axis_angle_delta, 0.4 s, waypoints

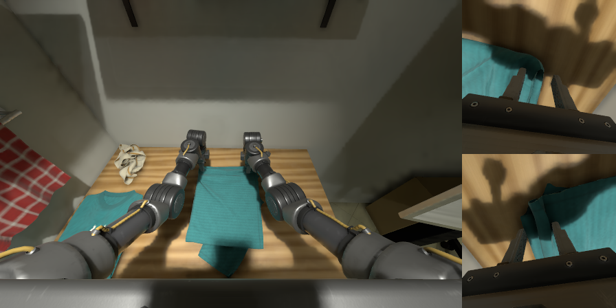R 634 -93 45, 0 0 -100, -100 1 0, 46. L 647 157 45, 0 0 -100, 100 -1 0, 46. Base. Head 0 49. Camera 128 0 734, 66 0 -75, 0 -100 0

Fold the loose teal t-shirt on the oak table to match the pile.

right position: 0.1 0.0 1.1; rotation: -0.16 0.98 -0.14 0.1
left position: 0.1 0.0 1.2; rotation: -0.25 -0.79 0.57 0.1
base: 0.0 0.0 0.0
